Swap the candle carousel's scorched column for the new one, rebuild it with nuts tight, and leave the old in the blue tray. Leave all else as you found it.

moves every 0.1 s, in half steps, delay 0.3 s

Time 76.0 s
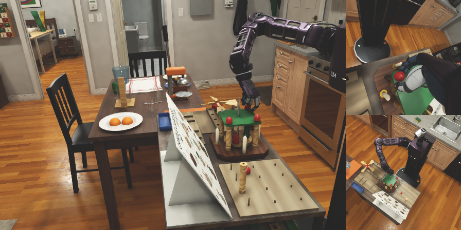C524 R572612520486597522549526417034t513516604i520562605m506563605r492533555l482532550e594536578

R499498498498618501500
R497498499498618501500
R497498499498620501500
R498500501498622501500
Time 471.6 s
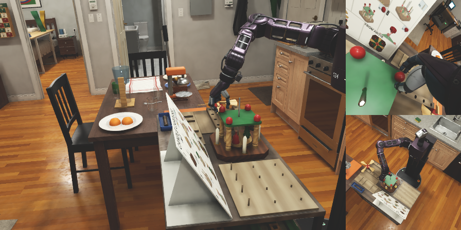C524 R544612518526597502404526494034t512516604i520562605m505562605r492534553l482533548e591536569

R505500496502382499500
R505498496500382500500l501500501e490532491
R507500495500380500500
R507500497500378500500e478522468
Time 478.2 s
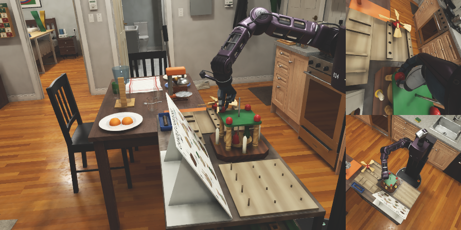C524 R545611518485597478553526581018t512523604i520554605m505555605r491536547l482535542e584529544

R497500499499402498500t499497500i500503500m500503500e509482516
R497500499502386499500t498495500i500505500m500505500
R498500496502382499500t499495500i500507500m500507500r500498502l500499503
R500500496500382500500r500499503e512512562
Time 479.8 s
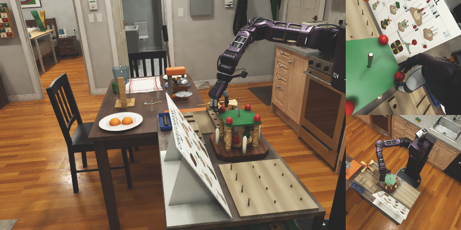C524 R544612518521596517425526440034t512516604i520562605m505562605r491534555l481533549e592540574

R507498497502380499500e478524468
R506500500500382500500e479514463
R506500500500382500500e475506454
R506500500502380499500e476486445
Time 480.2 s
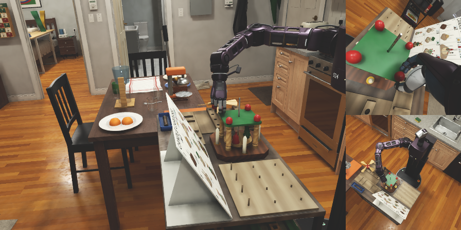C524 R545612518502596526494526404034t512516604i520562605m505562605r491534556l482533550e591546572

R506498500502380499500e475460434
R504498500500380500500e479452433
R503498503500380500500e484454433
R504498505502382499500e491452437
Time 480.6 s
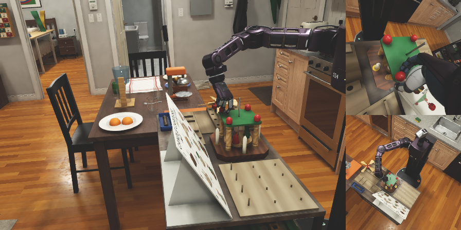C524 R545612518484597520560526424034t512516604i520562605m505562605r491534556l482533550e586547563

R502498506503386501500e495456446
R501498502502400499500e502466462
R501498502500422500500
R502498499500454500500
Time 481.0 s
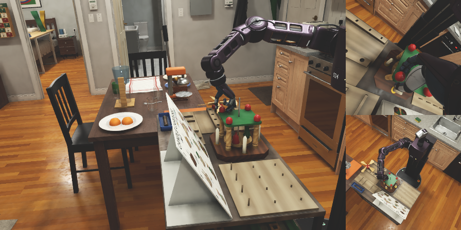C524 R545612518474597499597526503034t512516604i520562605m505562605r491534556l482533550e583538550

R502498499
Re500494494
hold
hold
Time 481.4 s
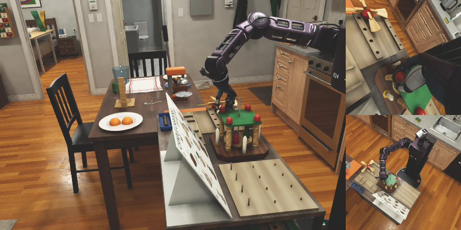C524 R545612518477597487585526546034t512516604i520562605m505562605r491534556l482533550e583533545

hold
Rt500504500i500496500m500496500
hold
Rt500504500i500496500m500496500
Rt500504500i500496500m500496500
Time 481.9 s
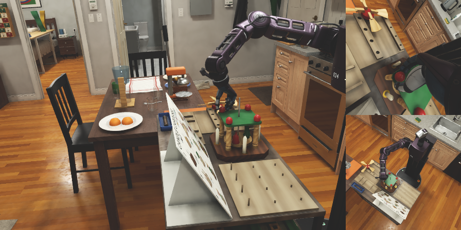C524 R545612518477597487585526546034t512516604i520562605m505562605r491534556l482533550e583532545

Ri500496500m500496500
Rt500503500i500496500m500496500
Rt500504500i500496500m500496500
Rt500502500i499500500m500499500
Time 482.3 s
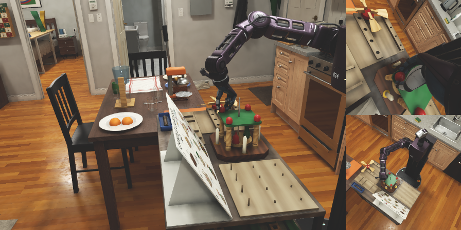C524 R545612518477597487585526546026t512520604i520558605m505558605r491534556l482533550e583532545

Rt501506498i499498499m500498499r500500498l500500499
Rt501507498l500500498
Rt501508498i500496499m500496498r500500497
Rm500495499l501500498
R503500497500512500500t500506499r500500498l501500498
R503500497500534500500r500500498
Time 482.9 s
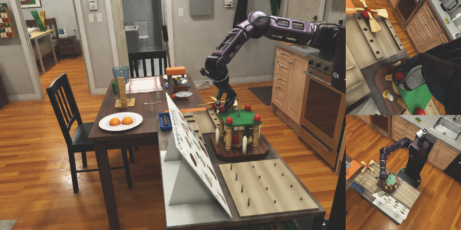C524 R545612518477597487585526546020t513523604i520555605m505556605r491534554l482533548e583532545

R502500495500566500500r500500498l500500498
R501500493500596500500
R501500493501614502500t502507499r500500498l500500498
R500500494501620502500e507516545
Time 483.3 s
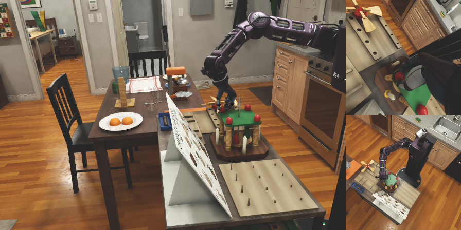C524 R545611518476597490589526537019t512523604i520554605m505555605r492534552l483533547e583533545

R498502494498622501500e513520557
R498502494498622501500e516526567
R497502497498620501500m500495498r500501499l500501500e522526571
R497502497498622501500
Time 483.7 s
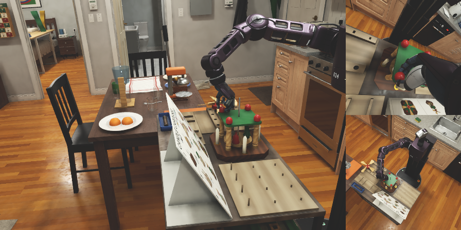C524 R545611518477596512587526458019t512523604i520554605m505555606r492534550l482533544e583536551

R495500498501622502500e526496552
R496500500501624502500e526492548
R496500500499622503500
R496502502498620501500
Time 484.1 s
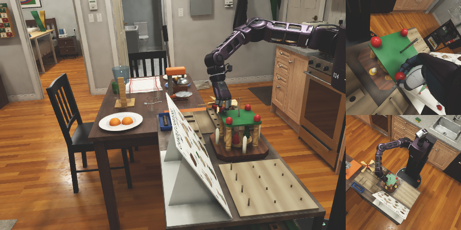C524 R545611518493597525526526407019t512523604i520554605m505555605r492535549l482534544e587539563

R497500503498612501500
R499500503501608502500
R502500504501604502500e502460478
R502502504500608500500e499500498
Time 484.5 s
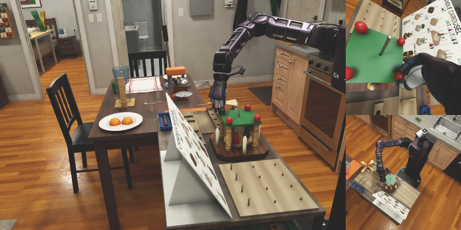C524 R544611518515596522448526419019t513524604i520555605m505555605r492535549l482534544e591535569

R502502504498614501500e496538517
R502500504499620503500e489552511
R502500504501624502500
R503500503500624500500
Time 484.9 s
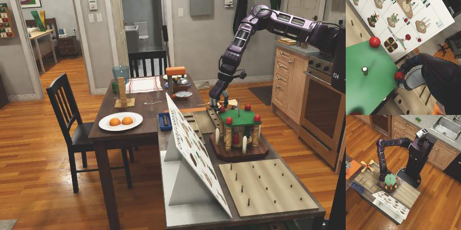C524 R544611518526596507407527476019t512524604i520555605m505555605r492535549l482534544e592528566

R504500500500622500500e477494449
R506500500500606500500
R506500498500584500500t506507498m500498499r500501499e485492458
R504502498502550499500
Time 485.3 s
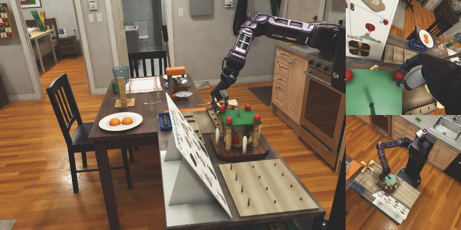C524 R544611519523596487415526546019t511523604i520554605m505554605r492535549l482534544e589534565

R501500497502522499500
R501500497
hold
hold
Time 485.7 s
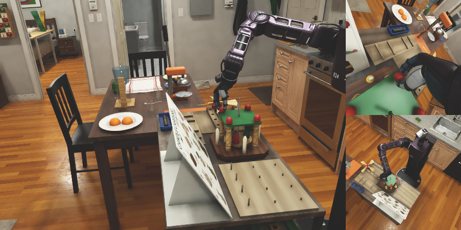C524 R545611519512597477455526585018t511523604i520554605m505554605r492536548l482534544e586532557

Rt501509498i499496499m499496499
R501502497500502500500t501515496i499494498m499493497
R504502498500520500500l500501499e497494486
R504502498500542500500t502516495i499493498m500493497e495484472
R506502498500562500500t502517495m500492497r500500499e494484464
R506502498500570500500e493488462
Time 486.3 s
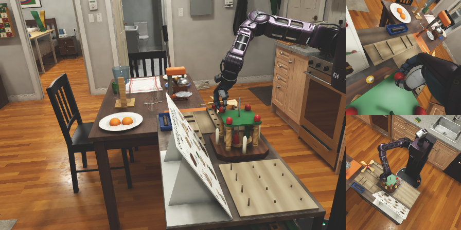C524 R545611518511597477457526587018t514524604i520553605m505554605r492536548l482534544e586532557

R506502500500576500500t504517495
R507502497500574500500e494496468
R507502497499570498500e495494467
R505502496500564500500t508517495e496498474
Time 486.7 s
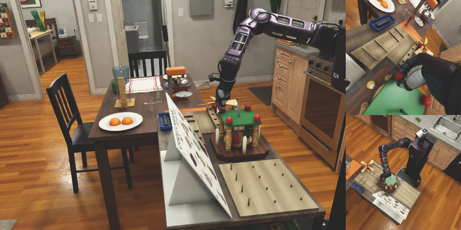C524 R544611518502597474491526596017t511524604i520552605m505555604r492536547l482535543e585530550

R505502496500552500500
R505502496500540500500
R505504496499524498500t509517495m499489496
hold
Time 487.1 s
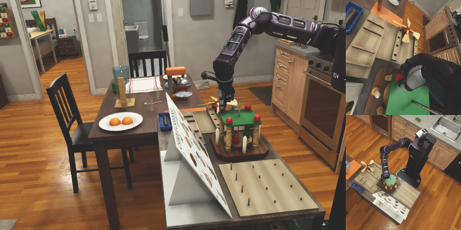C524 R545611518490597476537526589017t508525604i520552605m505556605r492536547l482535543e584529545

hold
hold
hold
Rt502508498i499497499m500495498
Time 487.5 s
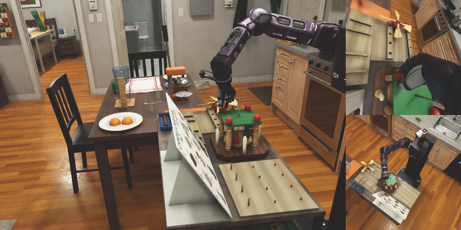C524 R545611518486597478553526581017t513524604i520552605m504555605r492536547l482535543e584530544

Rt500501500i500499500m501500500
Rt500498500i500502500m500502500
Rt500496500i500504500m500505500
R503502497t500490500i500511500m499511500r500500501l500500501
Rt499489500i500512500m500510500r500499504l500500503
R504498498t499493500i500508500m501506500r500499503l500499503
Rr500499505l501497503
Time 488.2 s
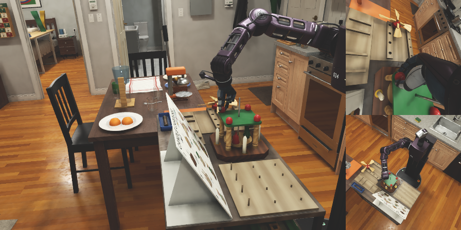C524 R545612518486597478553526581022t514522604i520555605m504556605r492536547l482535543e583530544

Rr500499504l501498503
Rr500499504
R501488497r500500502l500500502e503486492
R502468499r500500502e510466487
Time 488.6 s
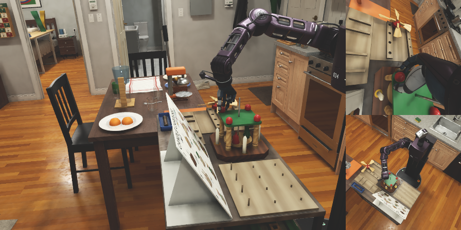C524 R545612518486597478553526581041t513513604i520566605m505566605r492535551l482534546e583530544

R503450507500486500500l500500501e515456500
R502448525498460501500l500500501e521456524
R499456546498434501500
R496468560497412499500
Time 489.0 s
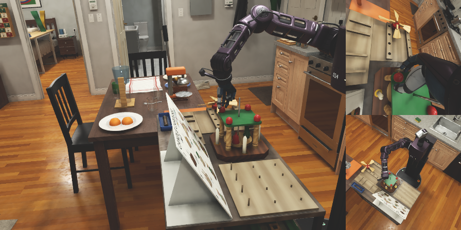C524 R545608518486597478552526581041t513513604i520566605m505566605r492534555l482533549e584527543

R495474567497400499500
R495476567497396499500
R497478568498396501500
R500484569498396501500e552528613
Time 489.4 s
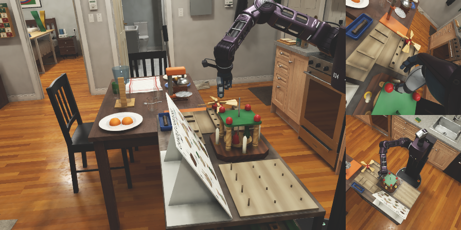C524 R545600526496596473516528595041t513513604i520566605m505566605r492534556l482533550e589519552

R503492576499396503500e562558626
R507502586499396507500e573580626
R512512592498398512500e584594617
R517524599500404515500e593594601
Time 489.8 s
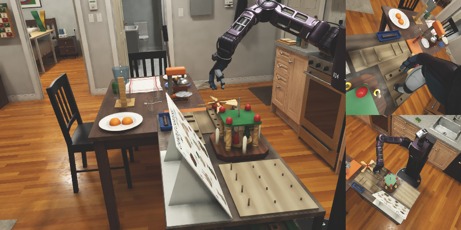C524 R544596543518595476441530575041t513513604i520566605m505566605r492534556l482533550e598520572

R521534606499408520500
R521540606499412520500
R522540601499414520500
R519538596499420518500
